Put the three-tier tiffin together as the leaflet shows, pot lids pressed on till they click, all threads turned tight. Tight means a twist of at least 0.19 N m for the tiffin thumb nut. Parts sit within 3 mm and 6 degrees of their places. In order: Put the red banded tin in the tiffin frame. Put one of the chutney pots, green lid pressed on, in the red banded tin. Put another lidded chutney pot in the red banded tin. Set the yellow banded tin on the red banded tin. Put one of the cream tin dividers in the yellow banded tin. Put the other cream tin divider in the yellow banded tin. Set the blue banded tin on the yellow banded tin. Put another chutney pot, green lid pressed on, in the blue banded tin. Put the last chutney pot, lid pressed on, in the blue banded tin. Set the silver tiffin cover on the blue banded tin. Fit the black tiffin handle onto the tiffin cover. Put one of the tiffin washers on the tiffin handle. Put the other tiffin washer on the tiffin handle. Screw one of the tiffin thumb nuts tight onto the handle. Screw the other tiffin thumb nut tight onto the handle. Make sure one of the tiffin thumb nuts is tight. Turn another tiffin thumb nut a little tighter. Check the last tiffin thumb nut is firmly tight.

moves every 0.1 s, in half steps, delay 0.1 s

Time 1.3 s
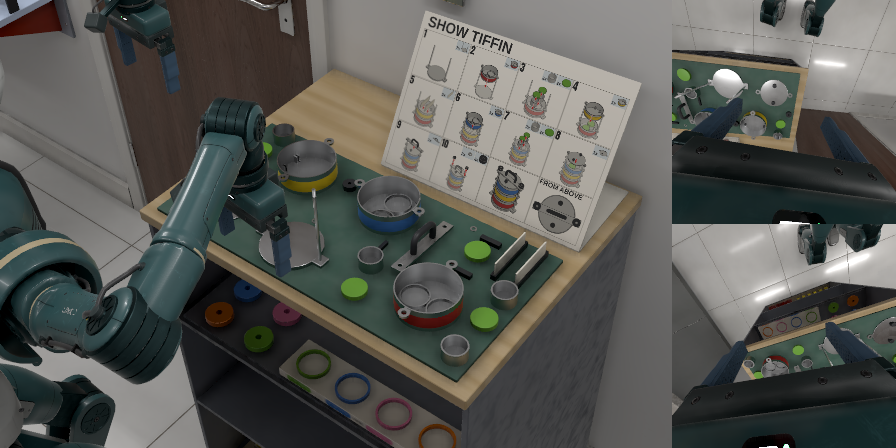C543 R460732489500600500431500573110e435694420 L415716575499600499431500573110e343674591

hold
B500499500
B501496501
B503492502
B504488503
B505484503
B506481504
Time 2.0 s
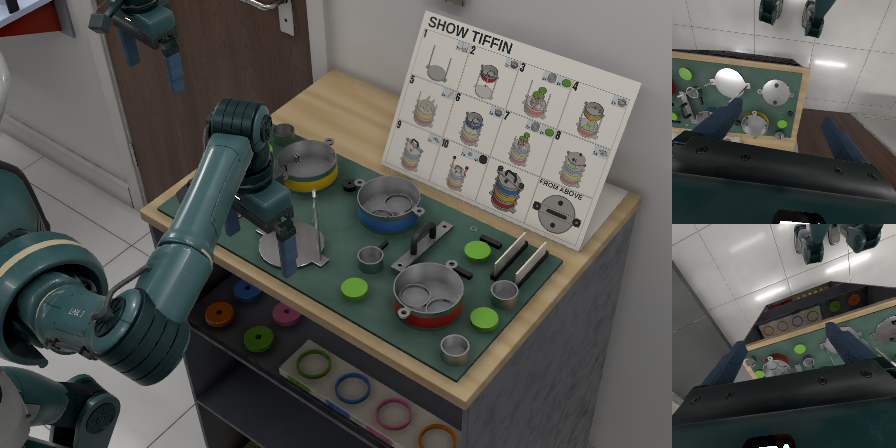C543 R464732488500600500431501572110e440694418 L419716574499600499431500572110e347674588

B508477505
B509474506
B509471507
B510469507
B511467508
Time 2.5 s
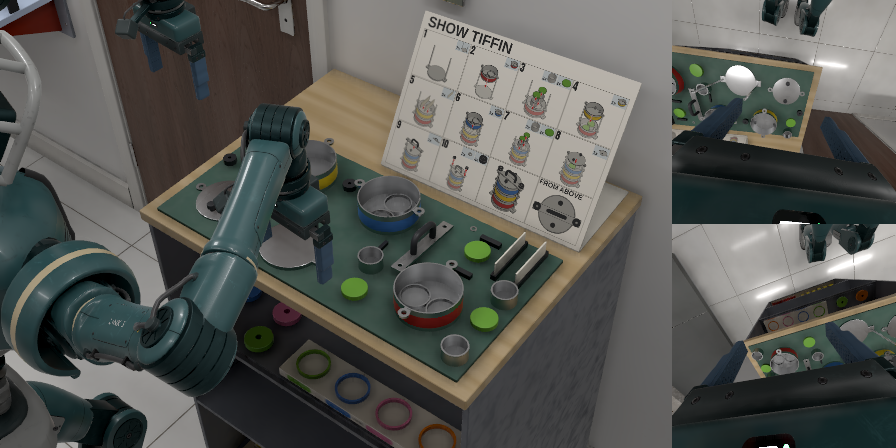C543 R477732483500600500429501571110e456694413 L430716568499600499429500571110e359674581

B511466508
B512464508
B512463508
B512462509
B513462509
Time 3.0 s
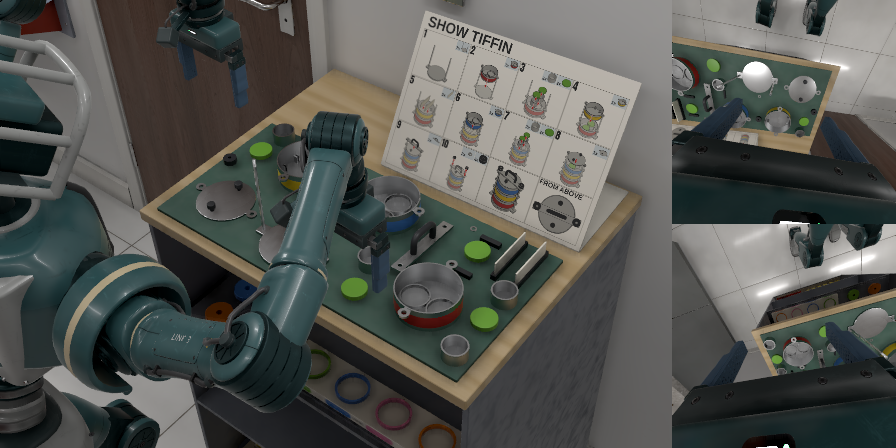C543 R496732478500600500427500568110e477694407 L446716561499600499427500568110e375674572

B513462509
B512463508
B511464508
B511466508
B511468508
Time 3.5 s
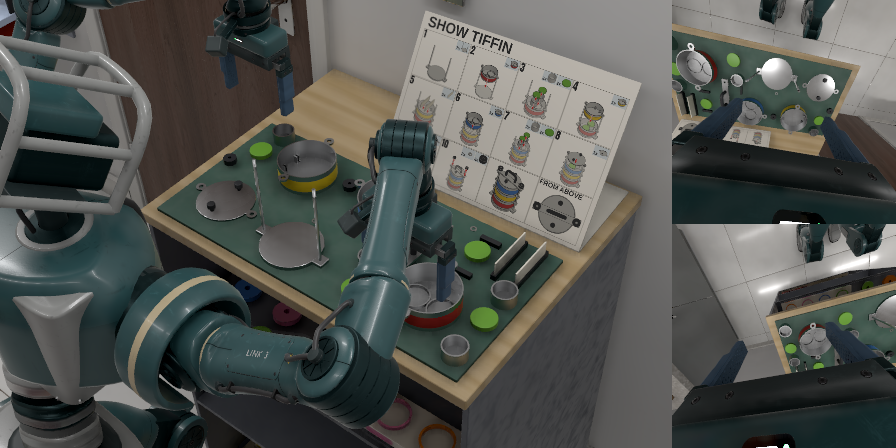C543 R517732472500600500425500566110e499694401 L465715554499600499425500566110e391674563

B510470507
B509473506
B508475505
B507478505
B506482504
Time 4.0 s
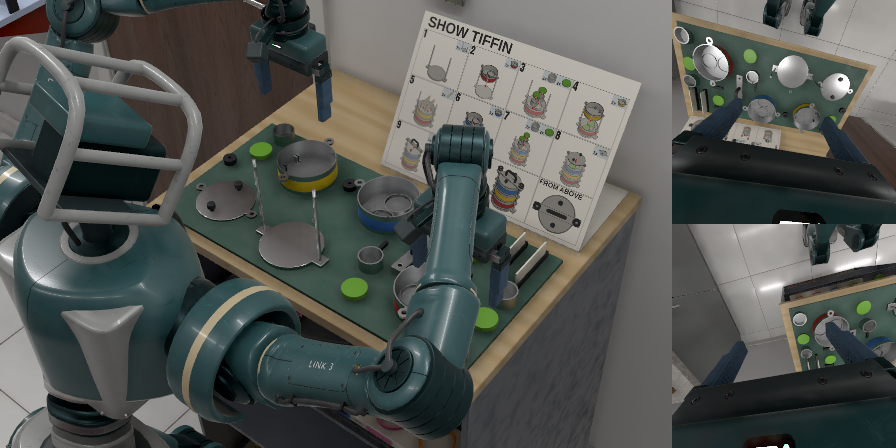C543 R531732469500600500423500564110e515694398 L477716550499600499423500564110e404674556

B505486503
B503490502
B502493502
hold
hold
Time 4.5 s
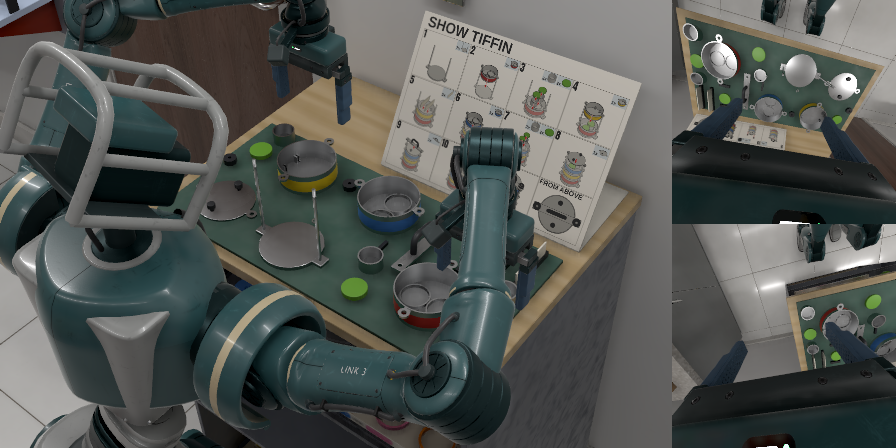C543 R536732468500600500423500563110e521694397 L481716548499600499423500563110e408674554

hold
hold
hold
E501501
E513509
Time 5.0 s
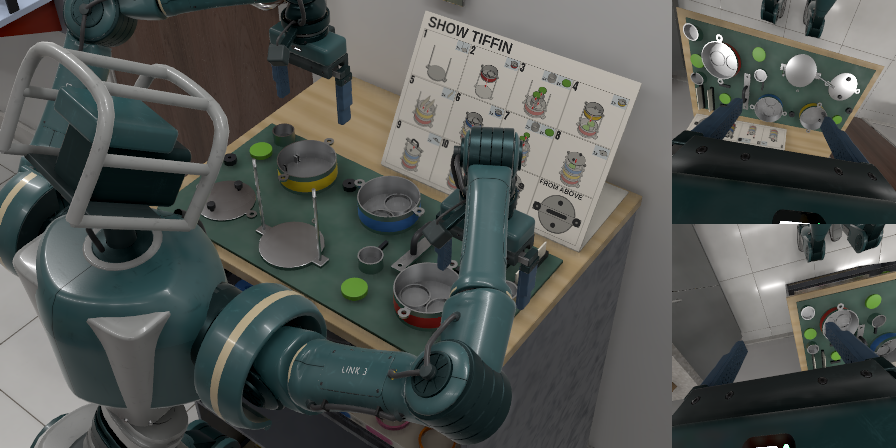C543 R536732468500600500423500563110e520694397 L481716548499600499423500563110e408674554

E533521
E547529
E542526
hold
hold
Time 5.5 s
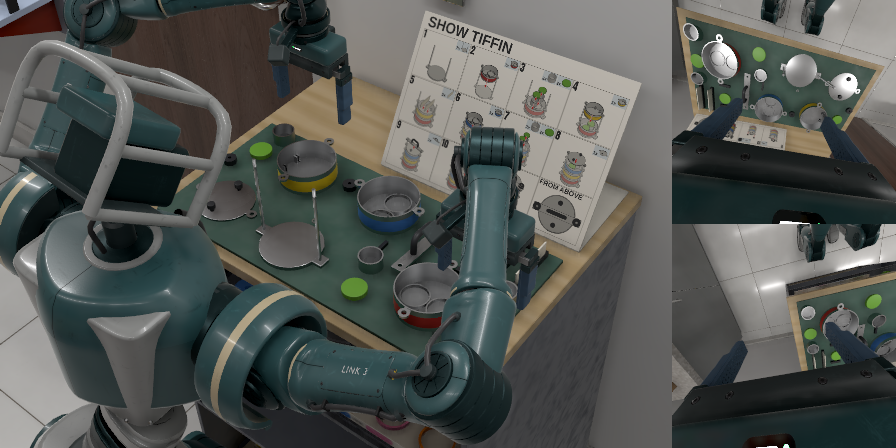C543 R536732468500600500423500563110e520694397 L481716548499600499423500563110e408674554

hold
hold
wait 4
R502500499501502502500
R502502499504506502500
R502502496507508505500
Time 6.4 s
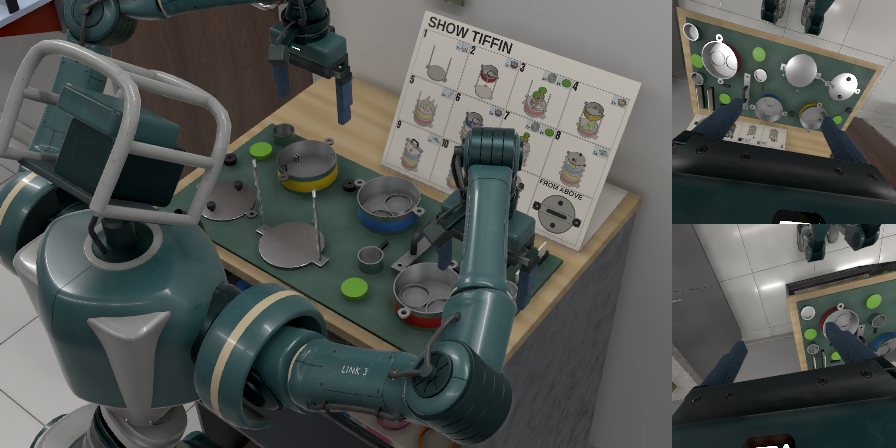C543 R536732468500600501423499564110e521695396 L481716548499600499423500563110e408674554

R503504495511510507500e500520484
R505506496512514508500
R505506496515516511500e502530480
R503508497516518513500
R503510500517518514500e507546481
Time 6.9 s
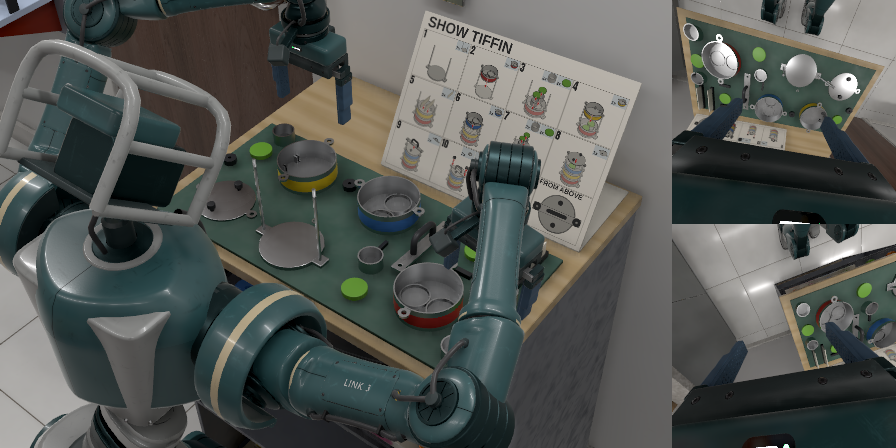C543 R537734467491599514434484574110e521703391 L481716548499600499423500563110e408674555

R502512506518518519500e508546485
R502512512521518522500e511552488
R499510517521518522500e515558493
R495510525521516524500e518558500
R492510533520514527500e523560509
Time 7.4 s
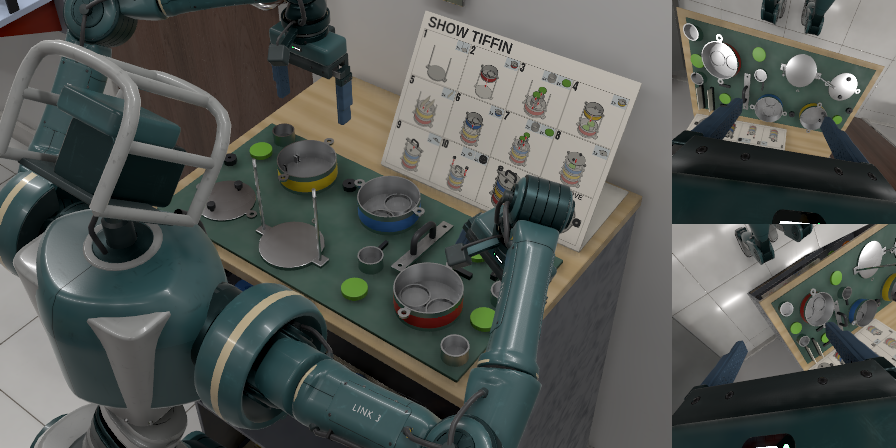C543 R537737471476590535453457577110e525718388 L481716548499600499423500563110e408674554

R488506542518510527500e528562518
R483502548516506528500e533554527
R478498555513504528500e534554537
R472492560510502528500e536544546 Le502498499
R469492563507498523500e538532554
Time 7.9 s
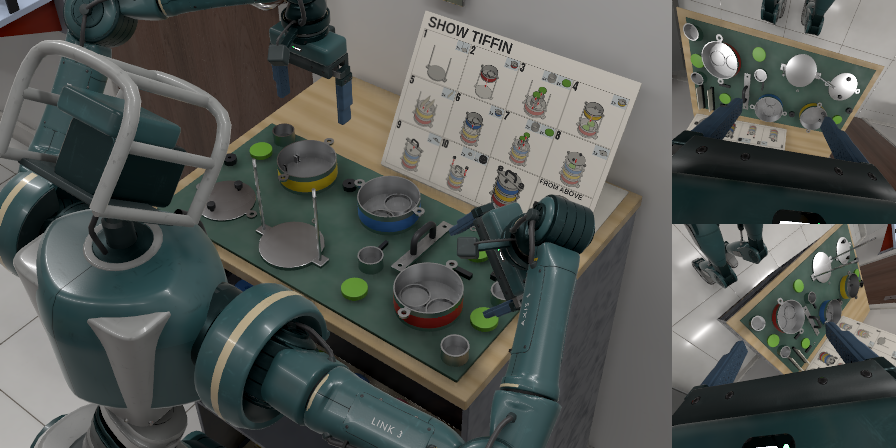C543 R533737483458577548471438573110e533733397 L481715548499600499423500563110e408674554

R472498557500492513500e536522558
R480512548493486501500e533510561
R487518540489482491500e530496561
R487516537487482485500e526486559
R487512537485484482500e523478562 Le498500501
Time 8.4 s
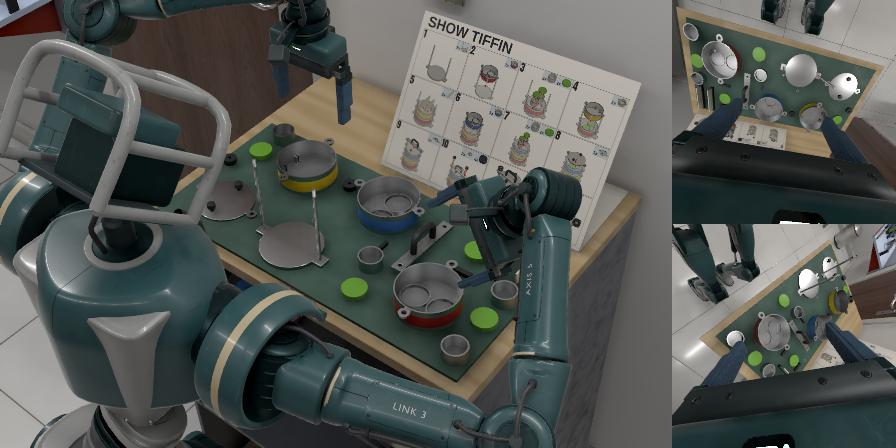C543 R526739497451579537463442573110e542735414 L481716548499600499423500563110e408674554

R488510536485484479500e519470560 Le498500501
R490508532483486477500e514466556
R492504528484488475500e510462552
R495500522484490475500e505454546
R500496518484492475500e501452541
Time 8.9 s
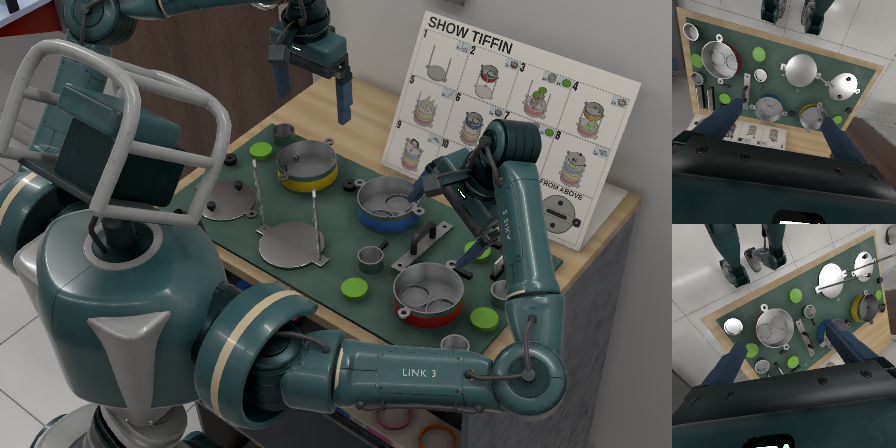C543 R524741505464591520445462574110e545725429 L481715548499600499423500563110e408674554

R503494516485494473500e498456538
R505492512485496473500e495454531
R506490510488498476500e492454528
R508490506489498478500e491460521
R508490504492498481500e491466518
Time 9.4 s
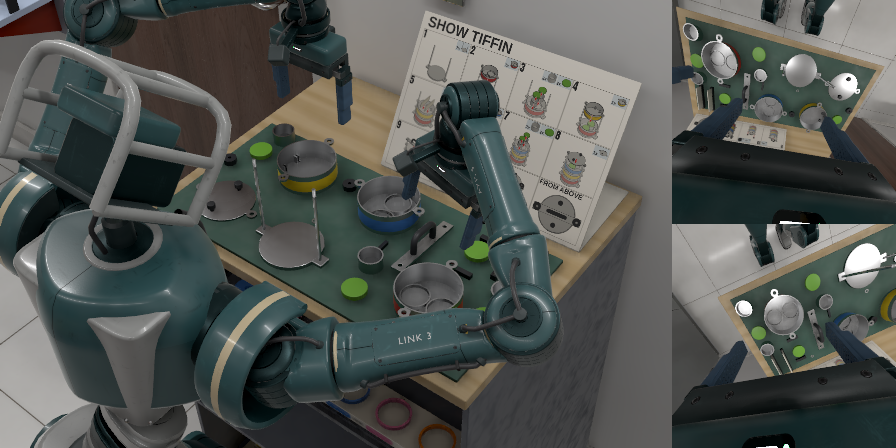C543 R525739509487599506435487575110e544713438 L481716548499600499423500563110e408674554

R508490504493500482500e492472512
R507492502494500487500e493478511
R504494502495500491500e495484507
hold
R500498500500500497500
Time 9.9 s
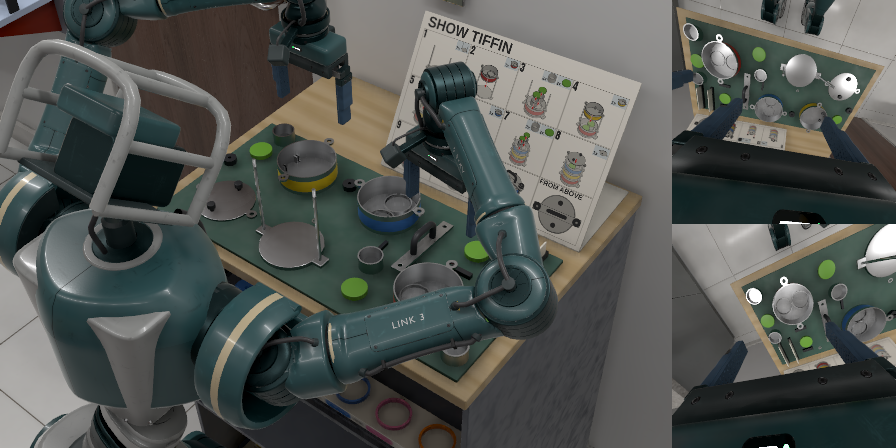C543 R527737509499600500434500575110e542707440 L481716548499600499423500563110e408674554

hold
R500500500
hold
R500502500500500500460 L500500500500500500460
R497508503500500500460e497494500 L493506511500500500460
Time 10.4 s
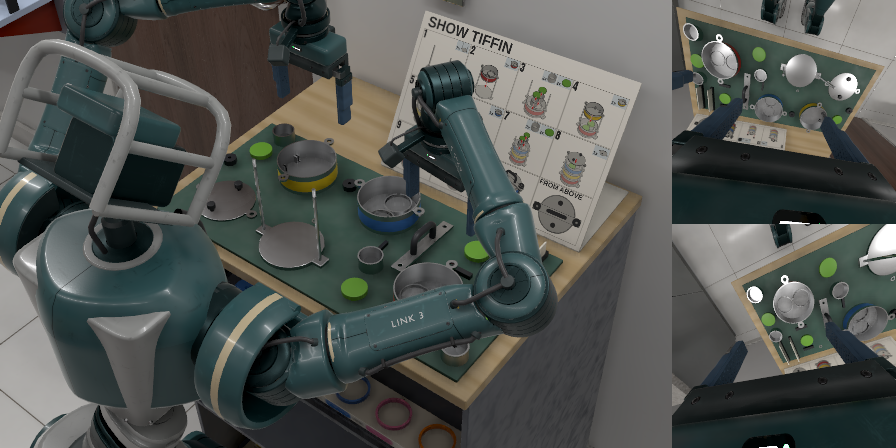C543 R527737509500600500434500575104e542707440 L481716548499600499423500563101e408674554

R491520508500500500460e496490498 L485512526500500500460
R482540515500500500460e500498506 L472522547500500500460
R474560525500500500460e503508516 L460532568500500500467
R469572529500500500460 L453538581
R465578530500500500460 L452540585
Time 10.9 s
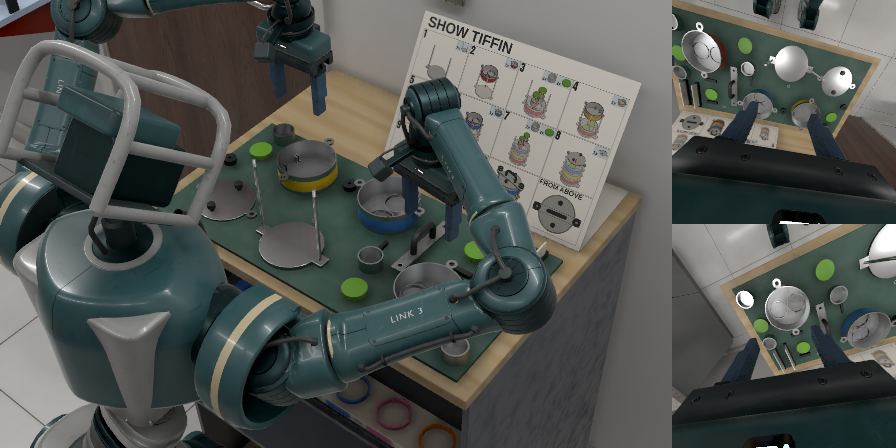C543 R521750514500600500434500575063e542708443 L473723562500600499423500563061e398677563

R465578530500500500460 L450540584e450524540
R466578528500500500468 L450542584e450524534
R469568526 L450540584e453526532
R474556522 L450540584
R482540515 L450540584
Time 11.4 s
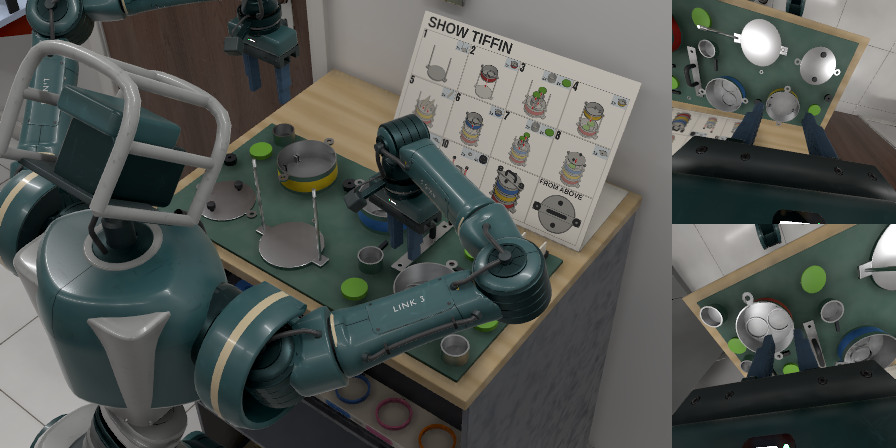C543 R512769521500600500434500575022e543714453 L459734585500600499423500563055e385685573

R489526509 L450540584
R495512504 L450540584e466528521
R498504501e503510500 L452540583
L455536577e474538522
L459532569e478542524
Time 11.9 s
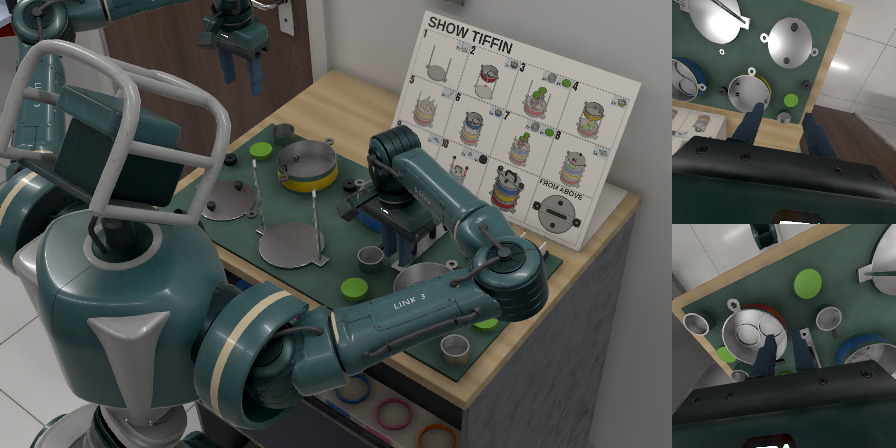C543 R511773522500600500434500575022e543716455 L444746609500600499423500563055e376694580

L470524551
L482514531
L493506514
L498502504
hold
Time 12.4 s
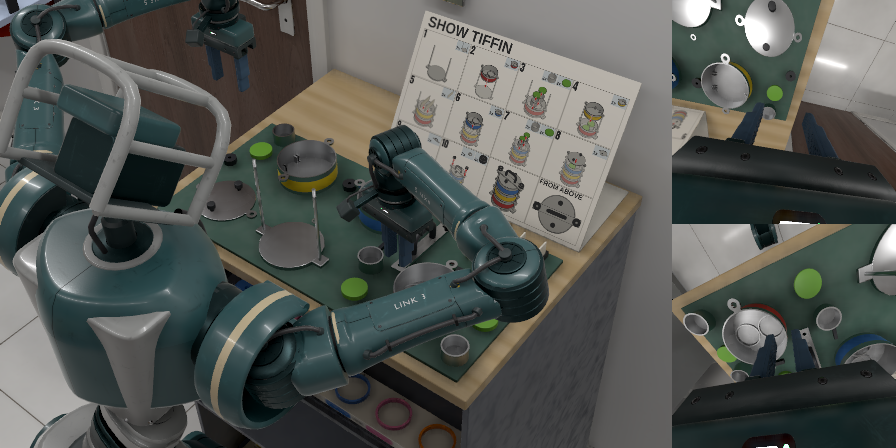C543 R511773522500600500434500575022e543716455 L440749615500600499423500563055e374698582

L500500500
hold
R505514503
R508530506
R512552508501500502500
R513568510
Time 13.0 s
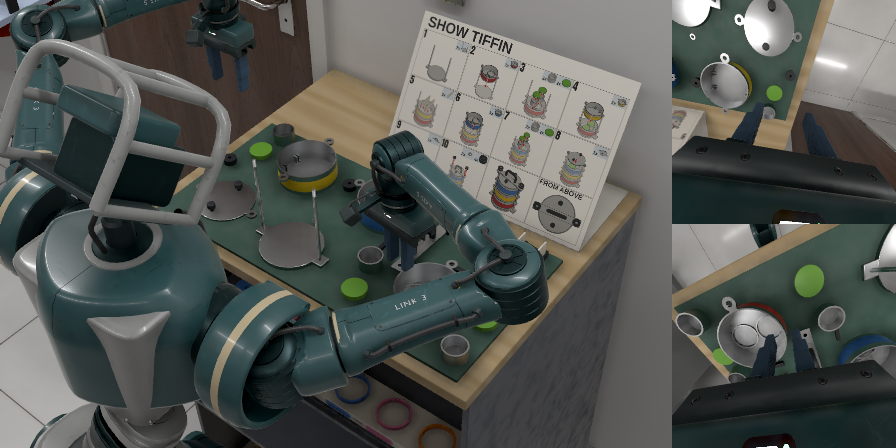C543 R512779524499600500434499575022e544719455 L440749616500600499423500563055e374698582

R511560507
R503540503
R500520500
hold
R500500500
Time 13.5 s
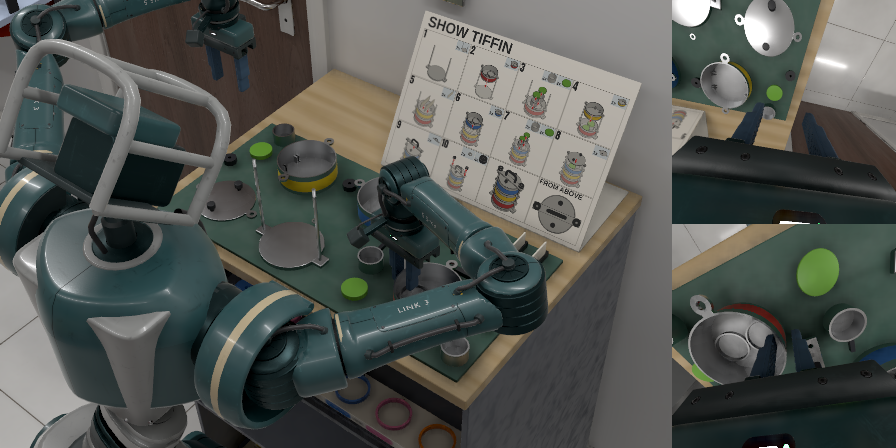C543 R513788524499600501434499575022e544724456 L440749615500600499423500563055e374698582

R500500500500502500478
hold
R500500500500500500500
hold
hold
hold
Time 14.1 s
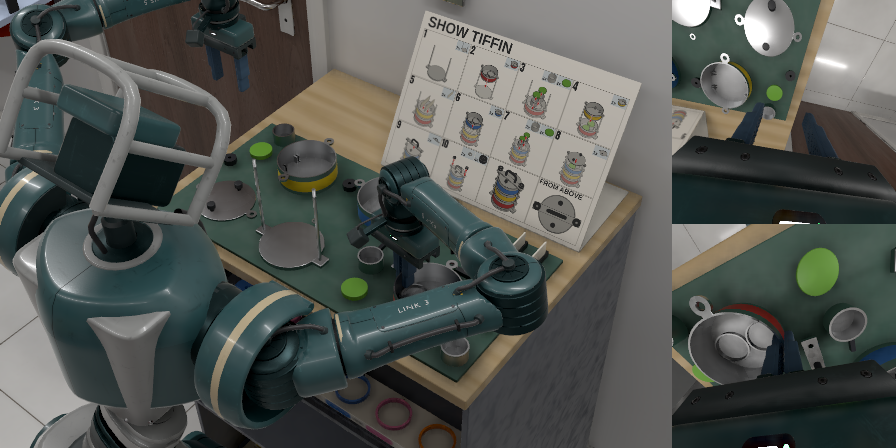C543 R513788524499600500434499575004e544724456 L440749615500600499423500563055e374698582

hold
hold
R500484500
R498464501500502500500
R489440509500512500500
R480422520500524500500e488460520
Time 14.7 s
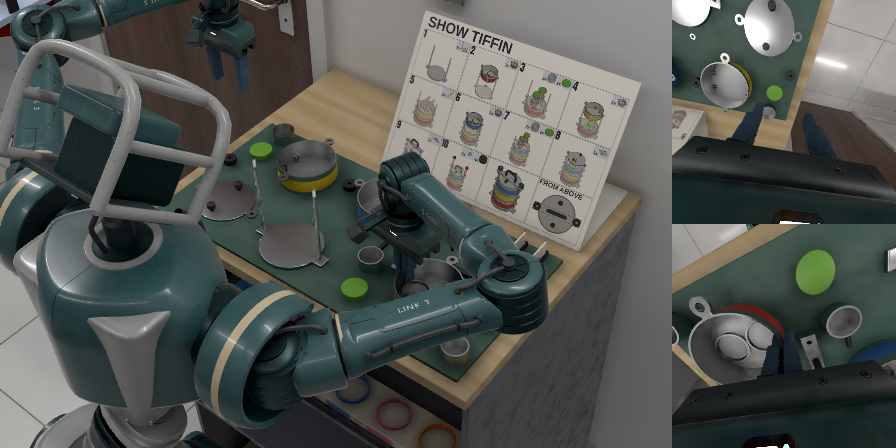C543 R513783525499600501436499577004e544721457 L440749615499600499423500563055e374698582

R474424528500530500500e483454530
R472436529500534500500
R469442529500536500500
R469442529500536500500
R471442530500536500500
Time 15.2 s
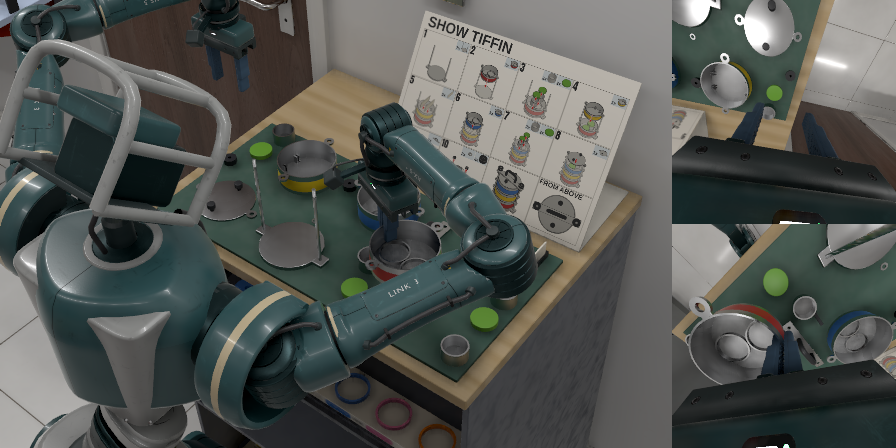C543 R505765532499600501462499593004e538710465 L440749615499600499423500563055e374698582

R471442530500536500500
R469444529500536500500
R469444529500536500500
R471444530500536500500
R471448530500536500500e463462531
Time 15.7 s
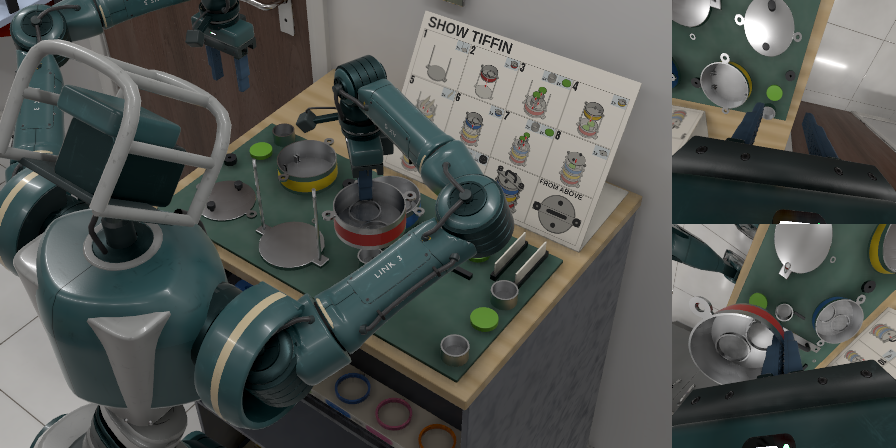C543 R497749540499600501496499600004e531701474 L440749615499600499423500563055e374698582

R471462530500536500500e464466528
R469476529500536500500
R469486529500536500500
R471490530500534500500
R471492530500534500500
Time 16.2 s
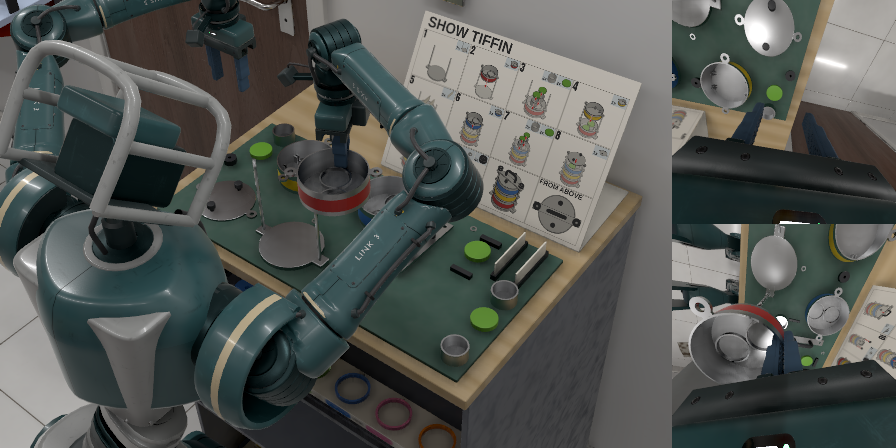C543 R488741549499600501534499594004e522695482 L440749616499600499423500563055e374699582

R471494530500536500500
R471494530500536500500
R471492530500536500500
R469492529500536500500
R471496527500534500500
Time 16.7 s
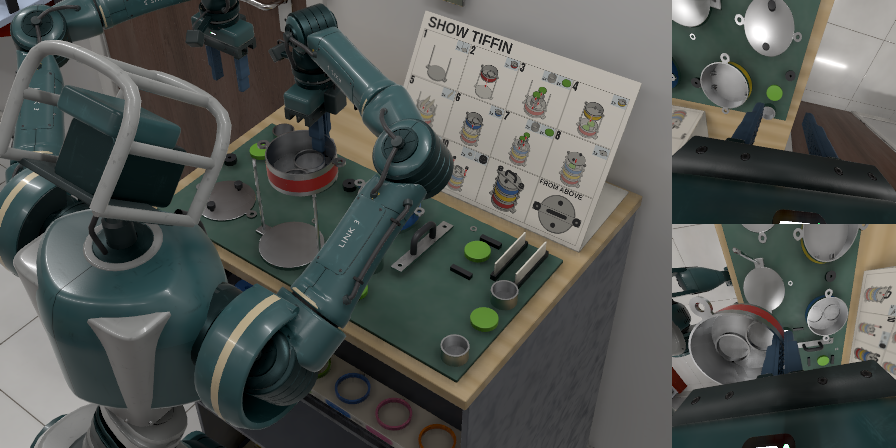C543 R481739556500600501561500579004e512693490 L440749616499600499423500563055e374699582

R478514524500528500500
R483536517500520500500
R492558509500510500500
R497568503
R500556500e511516504
